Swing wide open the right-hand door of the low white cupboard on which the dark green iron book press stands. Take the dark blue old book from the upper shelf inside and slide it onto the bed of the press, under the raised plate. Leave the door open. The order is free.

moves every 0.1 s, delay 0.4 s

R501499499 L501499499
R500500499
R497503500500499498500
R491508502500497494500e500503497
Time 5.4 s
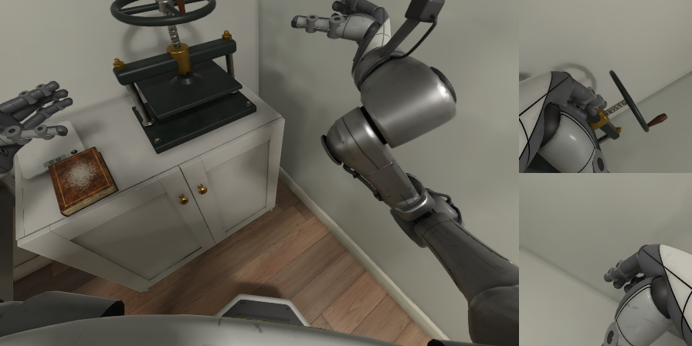C553 R526532359428489569569501572104t509490633i525612635m507613635r489613631e590611301 L408560330587488548549501413103t509510633i525388635m507387635r489387631e383629223

R484514504500494489500e499506495
R477520505500491486500e498508494
R472527506500489483500e498509492
R467533505501487480500e498510491
R462540504502484478500e497512489
R459546501504482477500e497514487
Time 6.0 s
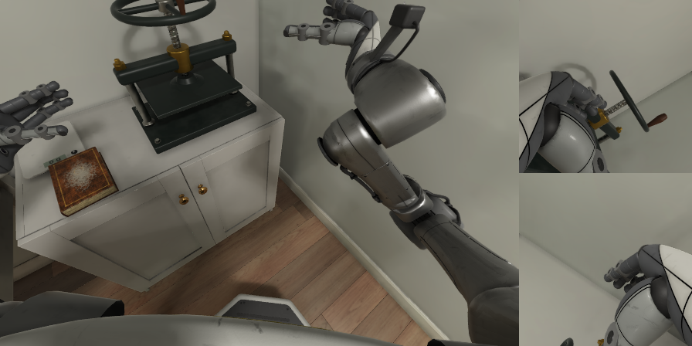C553 R520537361423498564564493576104t509490633i525612635m507613635r489613631e590613299 L408560330587488548549501413103t509510633i525388635m507387635r489387631e383629223

R457550497506479477500e497515486
R456555493508477478500e496516484
R457557489510476480500e496516482
R459558485513476483500e495517481
R461558481515476487500e495517480
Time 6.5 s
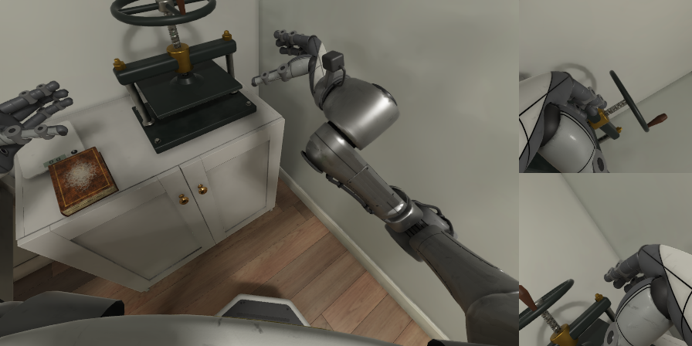C553 R499559362414528542534470589104t509490633i525612635m507613635r489613631e588620293 L408560330587488548549501413103t509510633i525388635m507387635r489387631e383629223

R464557479517478491500e495517479
R467555478519481495500e494516478
R471553477520484499500e494516477
R475550478520488502500e493516477
R480547481520494504500e493515477
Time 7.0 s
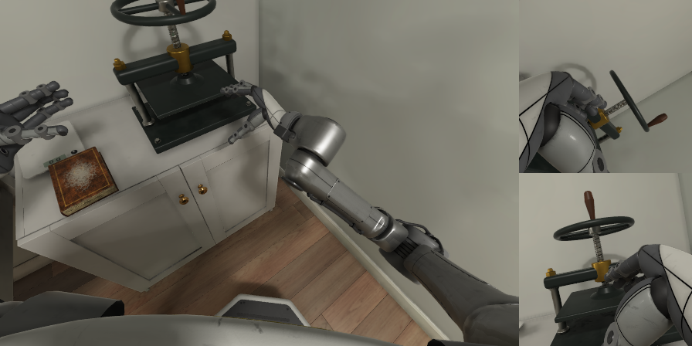C553 R475594353415551512479444580104t509490633i525612635m507613635r489613631e585629283 L408560330587488548549501413103t509510633i525388635m507387635r489387631e383629223

R484545484520499505500e493513477
R488543486519503505500e492512477
R492542489517508504500e492511478
R496541492515512503500e492510479
R500540493513514501500e492509480
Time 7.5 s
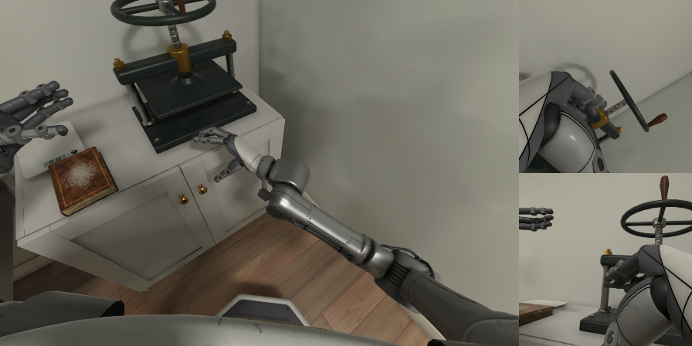C553 R462617344412545514468421553104t509490633i525612635m507613635r489613631e581637271 L408560330587488548549501413103t509510633i525388635m507387635r489387631e383628223

R503539494511516499500e492509480
R505538494509517497500e492508481
R507536495508517496500e493507483
R509533495506516494500e493505485
R509530495504514494500e494504486
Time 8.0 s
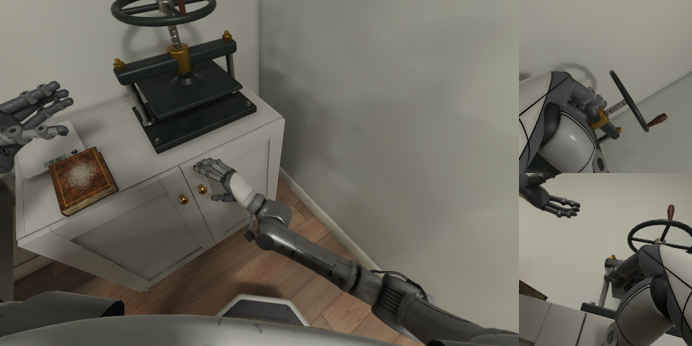C553 R460639341415532542481407533104t509490633i525612635m506613635r489613631e577642259 L408560330587488548549501413103t509510633i525388635m507387635r489387631e383629223

R508525495503512494500e495504489
R507520496502510495500e496504491
R506514497501507496500e497502493
R504508497501504497500e498501495
R502503498e499500498
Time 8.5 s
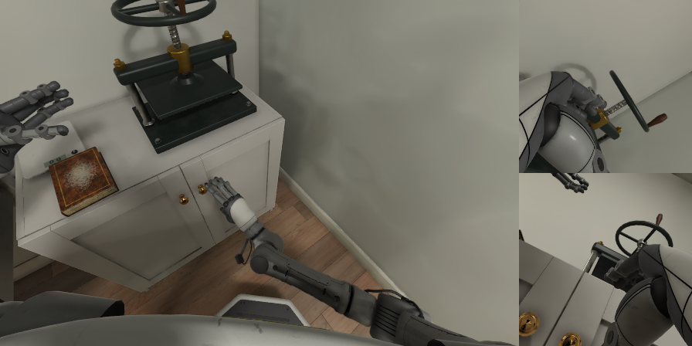C553 R465658340434532568482405527104t509490633i525612635m506613635r489613631e574645252 L408560330587488548549501413103t509510633i525388635m507387635r489387631e383629224

Re499500499
hold
hold
hold
hold
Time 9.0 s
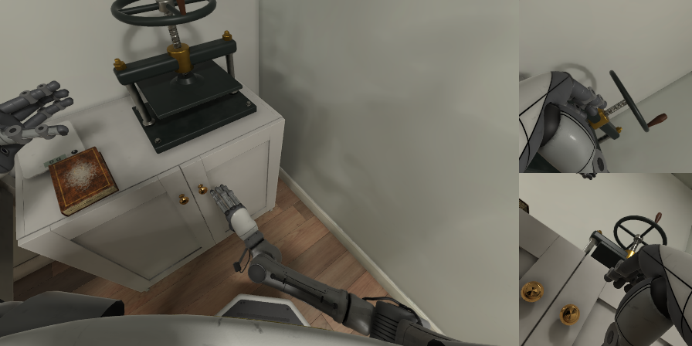C553 R467664339442534574479406527104t509490633i525612635m507613635r489613631e573646250 L408560330587488548549501413103t509510633i525388635m507387635r489387631e383629224

R501498499
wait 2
R498500501t500501500i500499500m500499500r500499500
R495500503501500501500t501504501i500496501m500495500r500496500
R493501506502500502500t501506500i500495500r500495500
R492502507502500502500t501506500i500494500m500495500r500495500
R490501508502500502500t501504500m500495500r500495500
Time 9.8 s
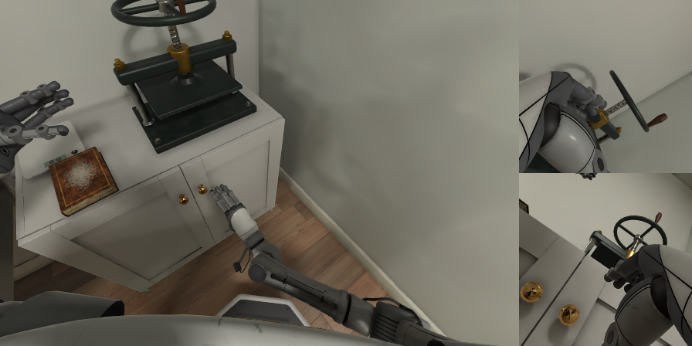C553 R467663339442534574479406527104t509490633i525612635m507613635r489613631e573646250 L408560330587488548549501413103t509510633i525388635m507387635r489387631e383629224

R488501508502500502500t501505500i500495500m500495500r500495500
R488502509502500502500t501505500i500495500m500495500r500495500
R489502510503500502500t501505500i500495500m500495500r500495500
R489502509t501505500i500495500m500495500r500495500
R488501509502500501500t501505500i500495500m500495500r500495500
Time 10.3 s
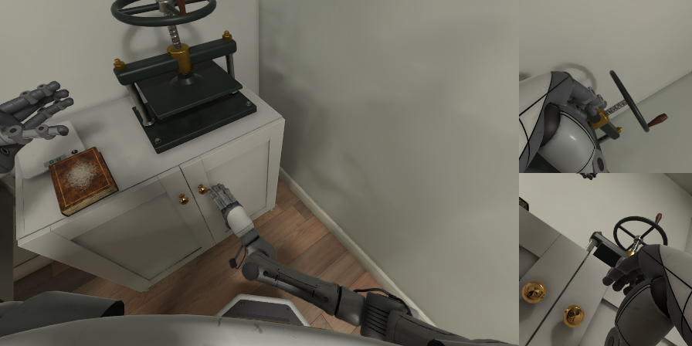C553 R462664343441530575482405524091t510498634i525604635m506605635r489606631e567645257 L408560330587488548549501413103t509510633i525388635m507387635r489387631e383629223

R488501509503500502500t501505500i500495500m500495500r500495500
R489502509t501505500i500495500m500495500r500495500
R490502508501500501500t501505500i500495500m500495500r500495500
R491500509501500501500t501505500i500495500m500495500r500495500e485494513
R493500508501500501500t501505500i500495500m500495500r500495500e487493514
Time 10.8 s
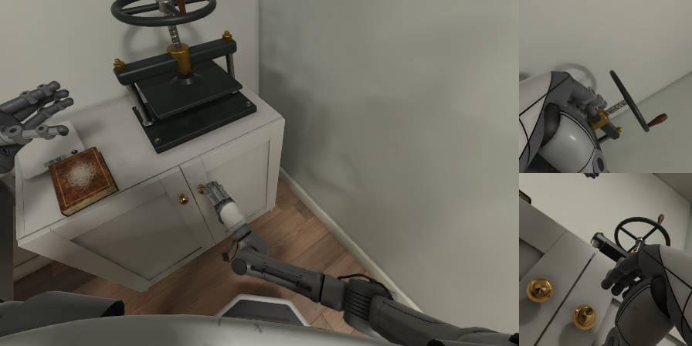C553 R455665348440525576485403519074t511506634i525596635m506597635r489598631e558642265 L409560330587488548549501413103t509510633i525388635m507387635r489387631e383629223

R493500507t501505500i500495500m500495500r500495500e489493513
R494500507t501504500i500495500m500495500r500495500e490494512
R495499506t501504500m500495500r500495500e492495511
R495499505t500506500i500496500m500498500e492494510
R496499505t500500501i500499500m500499500r500499500e492494510
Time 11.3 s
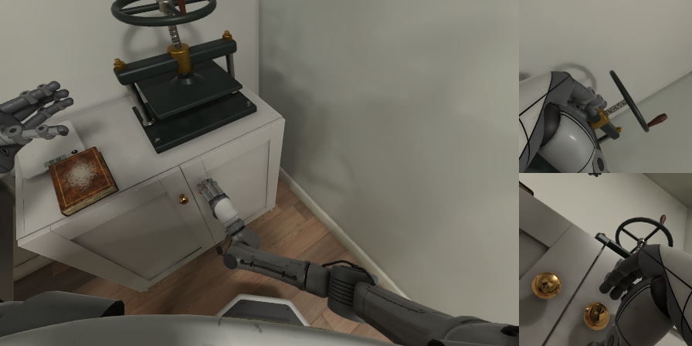C553 R450666353439521577487402517059t513513634i525588635m506590635r489590631e550639271 L409560330587488548549501413103t509510633i525388635m507387635r489387631e384629223

R497499504500500500500t500502501i500496500m500497501r500497500e494495509
R497500505t501503500i500495500m500496501r500495500e495495509
Rt501505500e496495509
R497501504499500499500t501505500i500496500m500496501r500495500
R497501504t501504500i500496500m500496501r500495500e498495508
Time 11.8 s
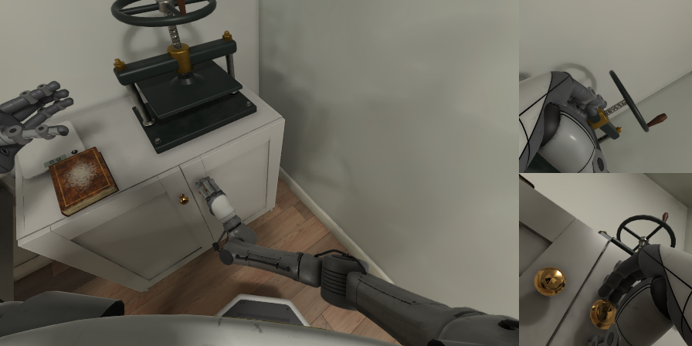C553 R448666356439520577488402516048t513518634i525583635m506583634r489585631e547637276 L409560330587488548549501413103t509510633i525388635m507387635r489387631e383629224

Rt501504500m500496501r500495500e498495510
Rt501504500i500496501m500496501r500495500
Rt500499500m500496501r500495500e498495508
R497501505i500496500m500495500r500495500
Ri500495500m500495500r500495500e497495508
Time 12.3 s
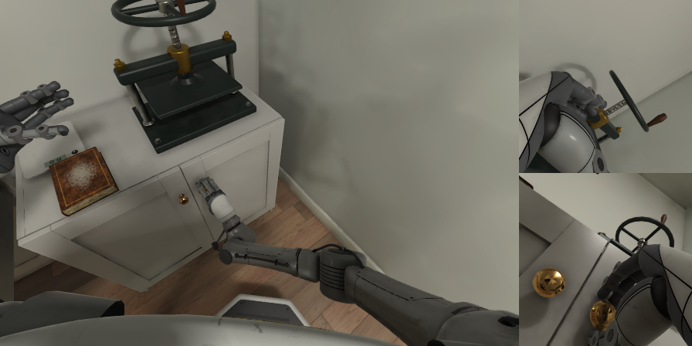C553 R447666356439519577489402515037t514524634i525579635m506576635r489577631e547635280 L408560331587488548549501413103t509510633i525388635m507387635r489387631e383629224

Ri500495500m500495500r500495500
Rm500495500r500495500e498495508
Ri500496500m500495500r500495500
Ri500497501m500495500r500495500
Ri500497501m500495500r500495500
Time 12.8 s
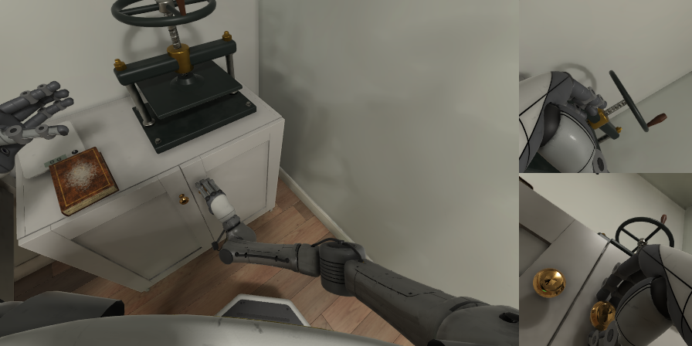C553 R447665356439519577489402515032t514523634i524575635m506568636r489568631e547633283 L408560331587488548549501413103t509510633i525388635m507387635r489387631e383629224

Ri500497501m501495500r500495500
Ri500495500m501495500r500495500
Ri500495500m500499500r500495500
R498501504i501495500
Ri501496501
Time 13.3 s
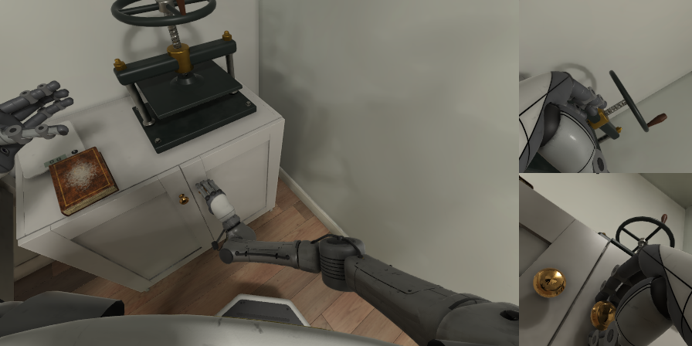C553 R447665356439519577488402515026t514523634i524570635m506562636r489561631e547632284 L408560331587488548549501413103t509510633i525388635m507387635r489387631e383629224

Rt501510498i500498499m500497499r500501500
Rt502523495i499493497m500494497
Rt503533490i498486494m500491496
Rt503533489i498485494m499490495
Rt503532489i497484494m499488495r500499500
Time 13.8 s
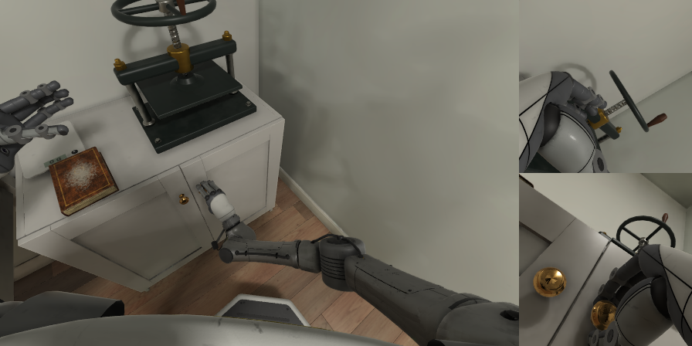C553 R447665357439520577488402516021t514524634i525563635m506560636r489555631e547632284 L408560331587488548549501413103t509510633i525388635m507387635r489387631e383629224

Rt503532489
R501499499t503531489i497486495m500491497
R504499495t503531489
R509499490500499500500t502527491i498487496m500493497
R513499485500498500500t501523493i498489496
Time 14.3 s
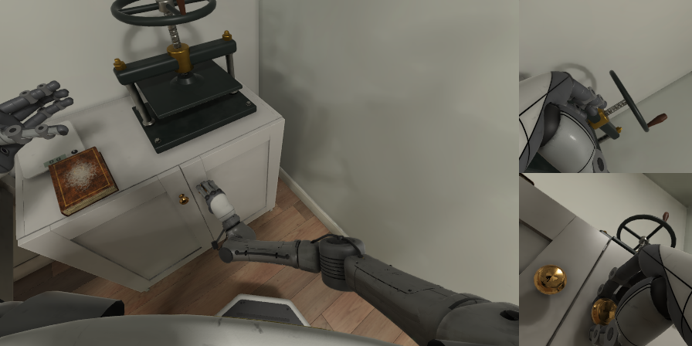C553 R447666357439520577488402516014t515529634i525562634m506556634r489556632e547632284 L408560330587488548549501413103t509510633i525388635m507387635r489387631e383629224

R517499481500497500500t501526492i498487496m500492496
R520499479501497501500t502529490i498486495e528502497
R525499476501497501500t502531489i498485494m500491495e533502496
R531499473500496501500t502531489e539501493 L500499499
R538499470500496500500t502531489e545500490
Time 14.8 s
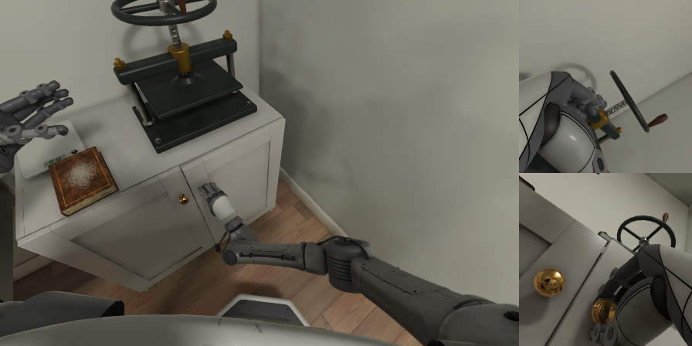C553 R451666352438522576486402517014t515529634i525563634m506557635r489556631e556634282 L409560330587488548549501413103t509510633i525388635m507387635r489387631e384629223

R544499469501496500500t501531489e549497489
R549499470501496500500t501531489i497487496m500490495e550494489
R552499472500497500500t501531488i497488496m500490494e550491488
R554499476500498500500t501531488e549488488
R556500479500498499500t501532488m499488493e547485489
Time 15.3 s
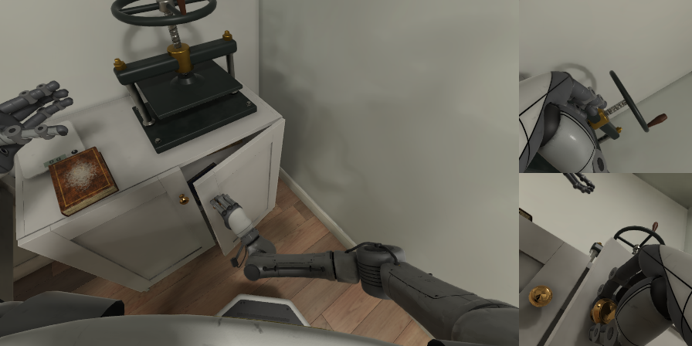C553 R466666338433522571485402516013t515529634i525561633m506557635r489556631e579634278 L408560330587488548549501413103t509510633i525388635m507387635r489387631e384629223

R557500484499499498500t501532488i498490497e546481489
R558500488499500498500t501532488i498491498m499486492e544478488
R559501492498501498500t501532488e541477489
R559501496498501497500t501533488i498493499m501484490e539474489
R560501500498502496500t501533488m501482489e536473490
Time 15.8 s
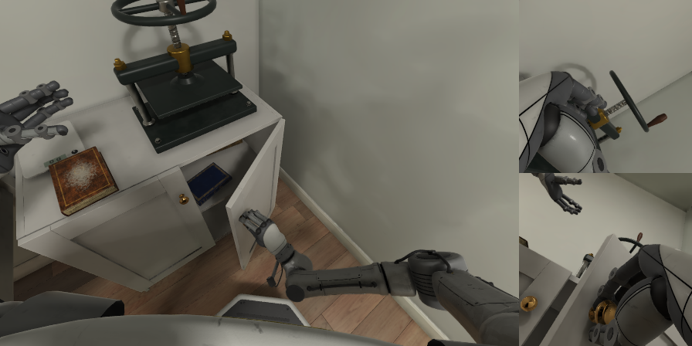C553 R493666324428524565483403516014t515529634i525559632m506559637r489556631e605626273 L408560330587488548549501413103t509510633i525388635m507387635r489387631e383629224

R560501504497502496500t504534488i497489497m500486492e533472490
R559502508497503495500t504534487e530472491
R559502512497503495500t504535487e526473493
R559503517497504496500t504535487e521475495
R558503520498504496500t504535487e517477496
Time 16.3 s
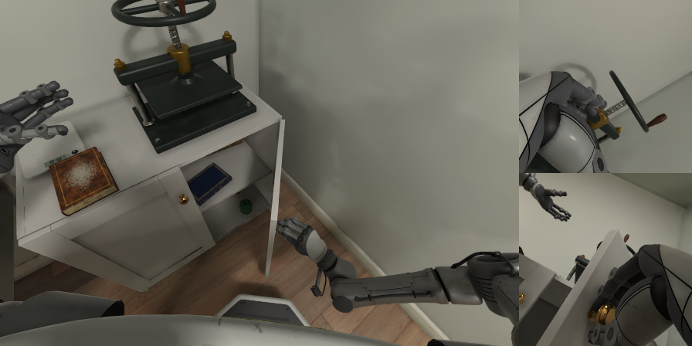C553 R522666318426529561479404519017t515527634i525558632m507563639r489556632e625612268 L408560331587488548549501413103t509510633i525388635m507387635r489387631e383629224

R556504523498504496500t504536487e513481497 L501500501
R554503525498504496500t504535487m499482490e510484499
R551501526499504497500t503532489i499484494e507487501
R551498525500504498500t502528490i499483493m500486493e504491503
R550497527501504499500t502527490i498486493e501494505
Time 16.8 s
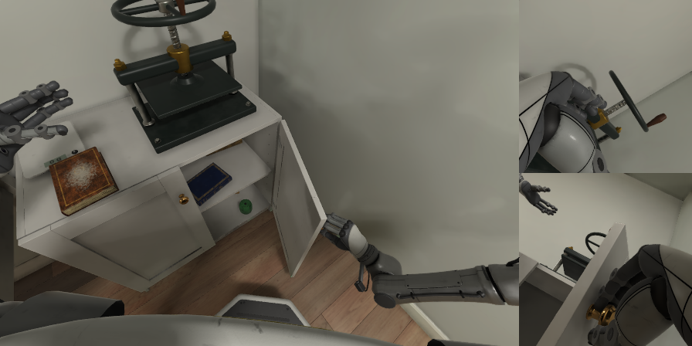C553 R556666325428535560474406523019t515528634i523561634m506565639r489556632e636598266 L408560331587488548549501413103t509510633i525388635m507387635r489387631e383629224

R548497529500504500500t502527491
R543497529500504500500t502527490i498488494 L500499498
R536497526501504500500t502527490
R529497521501504500500t501527490i499490495m498486493
R523497516t501527490i498491496
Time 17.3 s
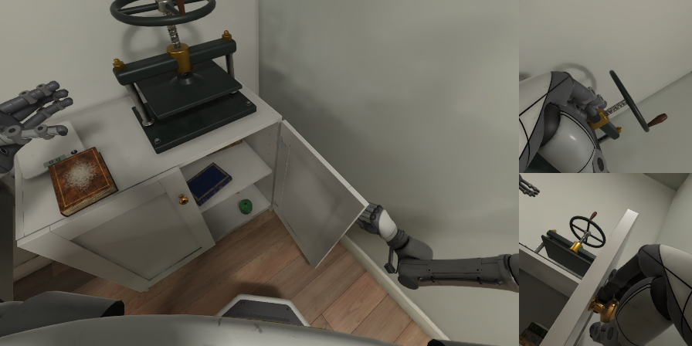C553 R579667338432538563473407526010t516532633i523556633m508561637r489556632e637595268 L408560330587489548549501413103t509510633i525388635m507387635r489387631e383629223

R517496509500503500500t501526490
R510496502t501526490
Rt501526490
Rt501526490
R500499499500500500500t501526490 L500499498
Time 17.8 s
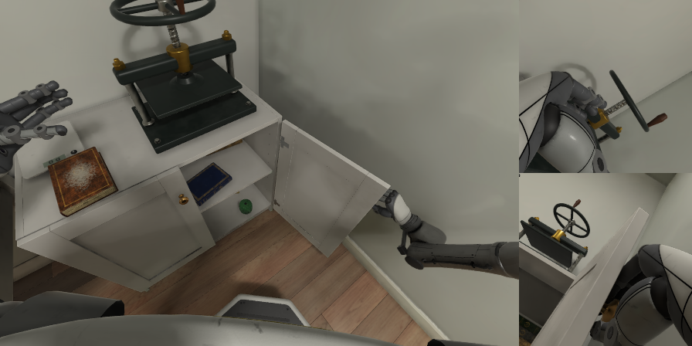C553 R594667351434537565474407527009t516533633i523555632m507562638r489556632e633598271 L408560330587489548549501413103t509510633i525388635m507387635r489387631e383628223

Rt501526490
Rt501528490i499489495m498483492
Rt500527490r500497500
R503497498t500527491 L500499499
R500499499500500500500t500527490
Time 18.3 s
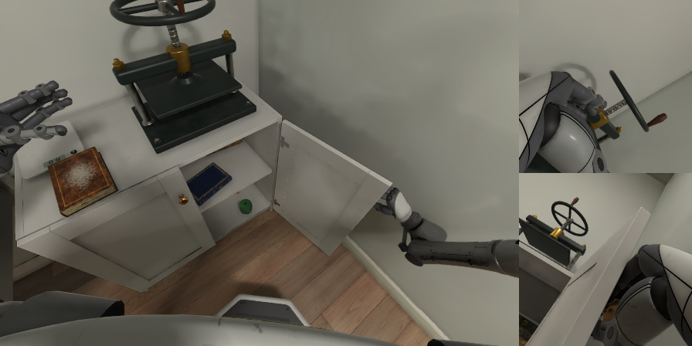C553 R593667352434538565474407527007t516534632i523554631m507562638r489556632e633598271 L408560330587488548549501413103t509510633i525388635m507387635r489387631e383629223

Rt500527490
Rt499526490
Rt499525491i499490496
R500499499500500500500t498525491m501486494
Rt498525491
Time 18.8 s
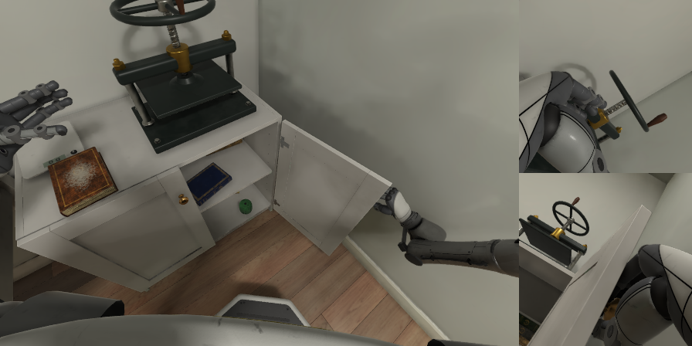C553 R593668352434538565474408527003t516536633i523552631m505559637r489553632e632598272 L408560330587489548549501413103t509510633i525388635m507387635r489387631e383628223

Rt498525491
Rt497524491
Rt497524491
R503497498501501500500t498514496i498495498m500493497 L501504498499500499500
R507495496502502500500t500501500i500499500m500499500 L505513496497501496500
R509494495502503499500t500500499i500501500m500500499r500501500 L509521494496502494500
R509494495t500500499m500500499 L512525492495503493500
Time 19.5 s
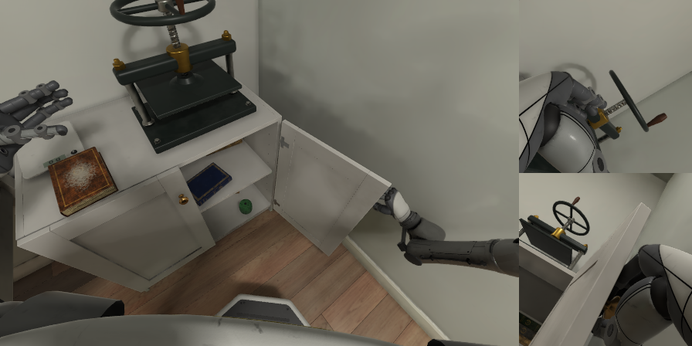C553 R593668352434538564474408528002t516537633i525551631m506558637r489553632e632598272 L408560330587489548549501413103t509510633i525388635m507387635r489387631e383629223

R507496495501501500500i500500499r500502500 L514526491494503492500
Rt500503499i500499499m499498498r500502500 L516527490493502492500
R505497496t500500499i500502499m499500498r500505500 L516527490493502492500
Rt499495500i500511500m499505496r500508499 L516525489494503492500
R507497494t498491500i501517501m500510497r500512500 L517524488494503491500
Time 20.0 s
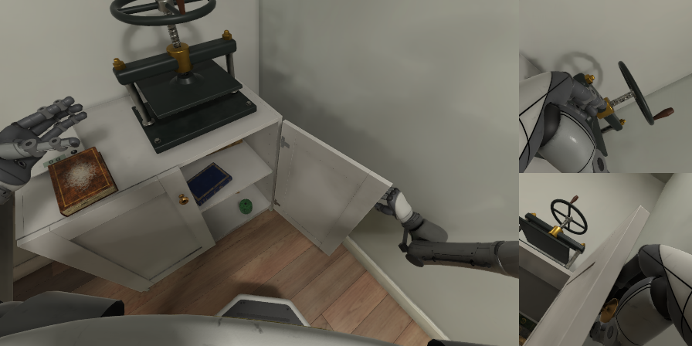C553 R595667351436538566474407528012t515531633i525556633m507564639r489554632e634597270 L413571327587483546545488411103t509510633i525388635m507387635r489387631e393633216

R513498490t498487500i499522501m500513495r500515500 L517524487493502491500
R520499485t498488501i499525501m501515495r500518500 L517524485493502491500
R528500478t498489501i497524499m501514495r500513500 L517523484493502491500e521495472
R528499470t498490500i498513500m501511499r500515500 L517522484493501491500e510486465
R523499462t498490500i500504501m500507502r500514500 L517522482493500491500e505481462
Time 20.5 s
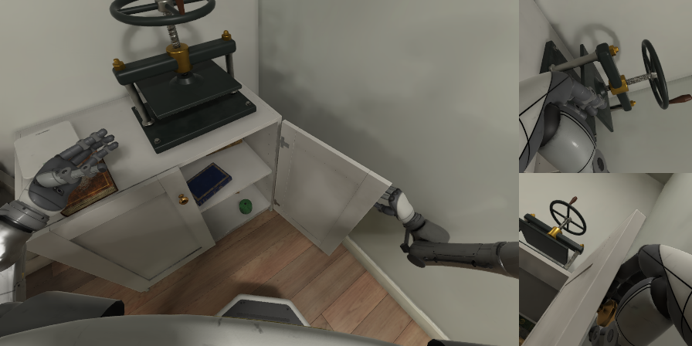C553 R597666350436538567474407527031t514525633i526569634m506576637r489565631e635597269 L421583323585475546539472412103t509510633i525388635m507387635r489387631e407636205

R508499457t498490500i501502502m500506503r500515500 L515522480492500490500e509481464
R486499456t498490500i501505501m500507502r500513500 L514521479492500490500e507478465
R469499457t498490500i500508500m500509501r500512500 L511519480492499492500e502475466
R463499457t498489499i500509500m500510500r500511500 L507516482493499494500e502478472
R465498461t499491499i500510500m500510500r500510500 L504511487495499496500e505485482
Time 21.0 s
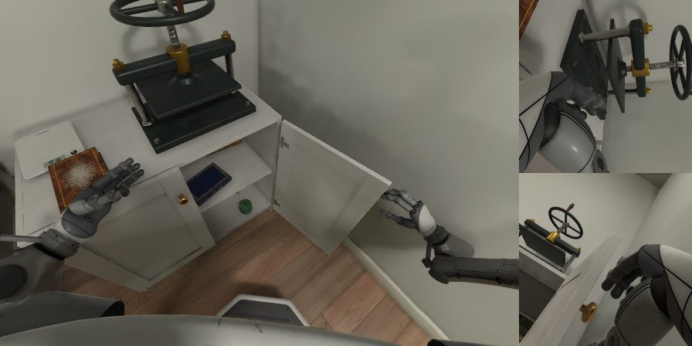C553 R609666335436538567474407527071t511507634i524594635m507593634r489589631e640594260 L430595315581466549532455416103t509510633i525388635m507387635r489387631e415630187

R471499467i500509500m500510500r500508500 L502505494e503494492
R479499477r500507500 L500501498e500498498
R489499489i500502500r500504500 Le499500500
Ri500501500
hold
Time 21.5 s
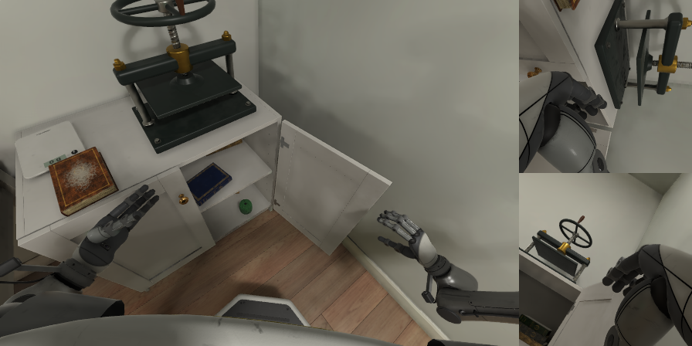C553 R594666314436538567474407527101t509491633i525608635m507608635r489608631e645590250 L435603307575463554527442423103t509510633i525388635m507387635r489387631e418621175

hold
hold
hold
R498499500 L498500499
hold
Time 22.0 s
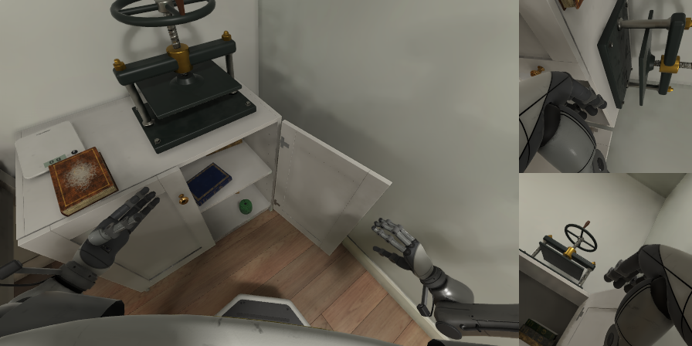C553 R590666309436537567474407527104t509490633i525613635m507613635r489613631e645590249 L435603306576463554527442423103t509510633i525388635m507387635r489387631e418621175

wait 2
R498500500
R492502503498498501500
R479507507496494502500
R463512512493490503500e490516513
R447517518490486503500e485523515
R433520522487483503500e479528518
